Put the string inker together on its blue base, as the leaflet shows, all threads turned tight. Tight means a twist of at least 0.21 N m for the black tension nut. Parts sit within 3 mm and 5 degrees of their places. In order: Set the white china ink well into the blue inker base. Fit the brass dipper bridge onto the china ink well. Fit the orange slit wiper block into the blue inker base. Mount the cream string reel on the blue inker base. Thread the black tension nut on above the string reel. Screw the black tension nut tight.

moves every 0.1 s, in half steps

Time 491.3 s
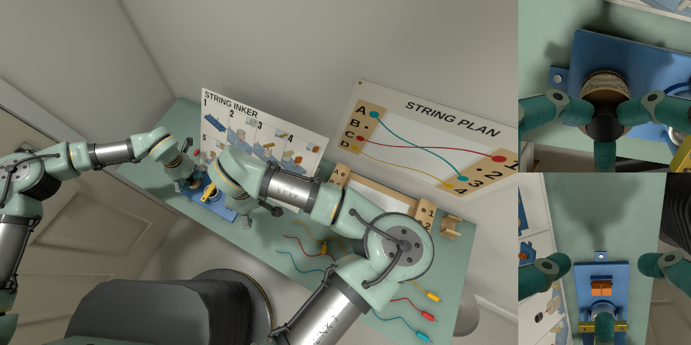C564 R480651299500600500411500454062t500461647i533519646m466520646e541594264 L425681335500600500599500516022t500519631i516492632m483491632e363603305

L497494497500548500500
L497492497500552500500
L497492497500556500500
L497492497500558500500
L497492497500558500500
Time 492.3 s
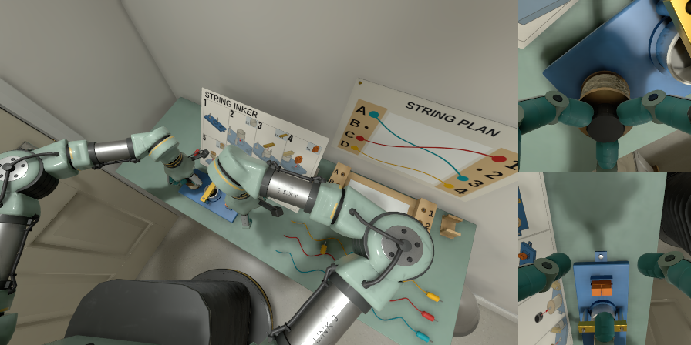C564 R480651299500600500411500454062t500461647i533519646m466520646e541594264 L425681335500600500577500437022t500519632i515490632m482492632e364600305

L497494497500546500500
L497494497500534500500i479516477m526512476
L496494495502524499500
L494494496500520500500i480518478m528510476
L495494498500520500500
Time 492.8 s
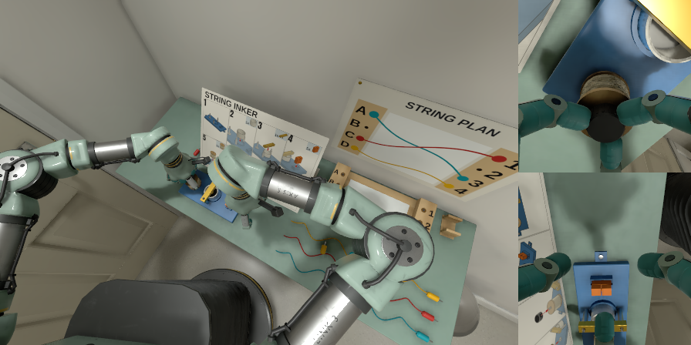C564 R480651299500600500411500454062t500461647i533519646m466520646e541594264 L425681335500600500558500419023t500519632i514488632m480495632e365600305

L497494497500520500500i481519478m528508477
L497494497500520500500
L497494497500520500500i482521478m529506477
L497494497499520498500
L497492497499520498500
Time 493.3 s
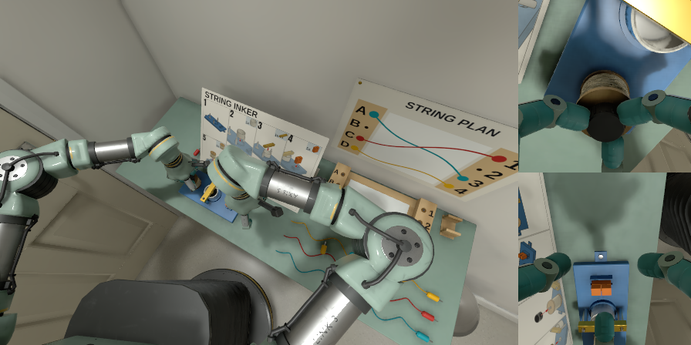C564 R480651299500600500411500454062t500461647i533519646m466520646e541594264 L425681335499600500546500411022t500519632i513487632m481496632e365599304

L497492497499520498500t500482487i482522477m529504477
L497494497500520500500
L497494497500522500500i482523477m529503477
L497494497500522500500
L497496497500494500500i483524477
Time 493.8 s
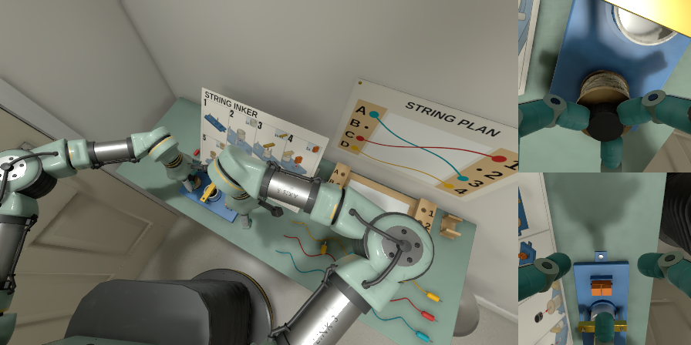C564 R480651299500600500411500454062t500461647i533519646m466520646e541594264 L425681335500600500533500405022t500519632i514488632m481496632e365599304

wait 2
Lm528504478
hold
Lt500490494i487513489m516504490
Lt500501500i499500500m500501500
Lt500502500i501499500m498500500
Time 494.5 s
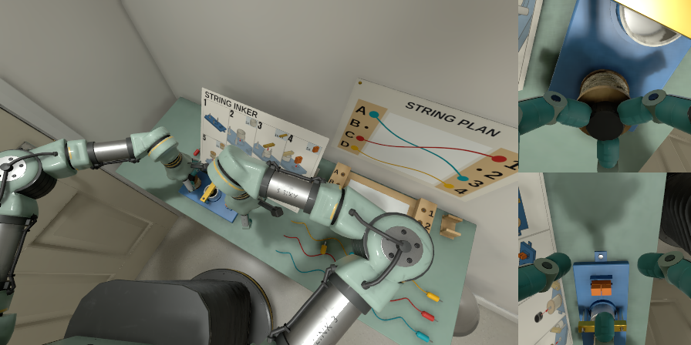C564 R480651299500600500411500454062t500461647i533519646m466520646e541594264 L424681335500600500539500408022t500520632i516489632m483494632e365599304

Lt500503500i503499500m498499500
L499498496t500503500i504499500m498497500
Lt500506500i507498500m495495500
Lt500505500m495494500
Lt500503500i504499500m497495500
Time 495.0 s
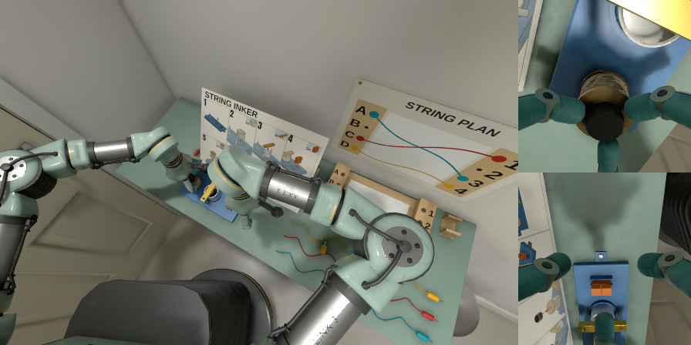C564 R480651299500600500411500454062t500461647i533519646m466520646e541594264 L425681335500600500538500408036t500527633i522486632m477490632e365599304

hold
hold
L497490499t500503500i503499500m497497500
L497474499
L497444499i503499500
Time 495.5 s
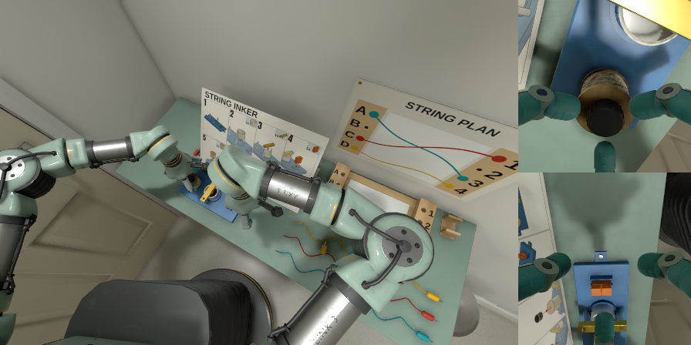C564 R480651299500600500411500454062t500461647i533519646m466520646e541594264 L425679335500600500538500408043t500530633i525485633m474485632e365598304

L497412497
L497386497
L499374496499500498500
L499386498
L497412499
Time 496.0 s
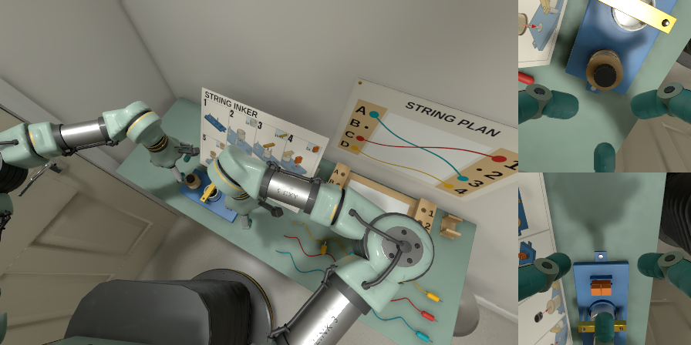C564 R480651299500600500411500454062t500461647i533519646m466520646e541594264 L425656335500600500538500408045t500530633i526485633m473485632e363584302

L497446499
L497472499
hold
hold
hold
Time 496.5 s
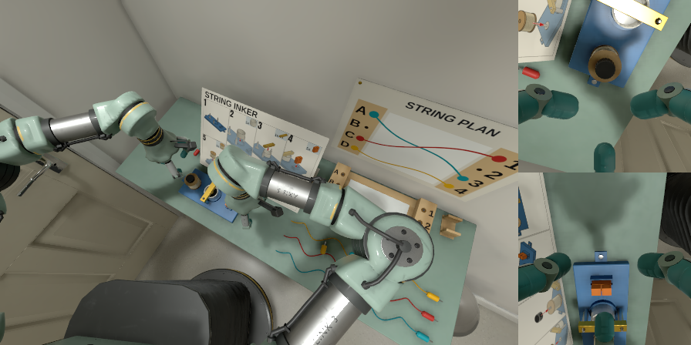C564 R480651299500600500411500454062t500461647i533519646m466520646e541594264 L424651335500600500538500408045t500530633i526485633m473485632e364580301

hold
hold
hold
hold
hold
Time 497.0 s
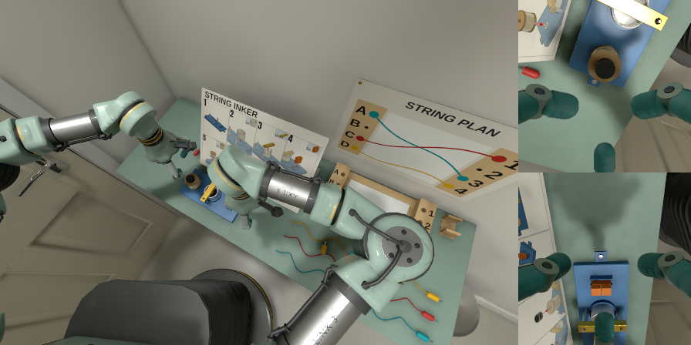C564 R480651299500600500411500454062t500461647i533519646m466520646e541594264 L424651335500600500538500408045t500530633i526485633m473485632e364580301

done
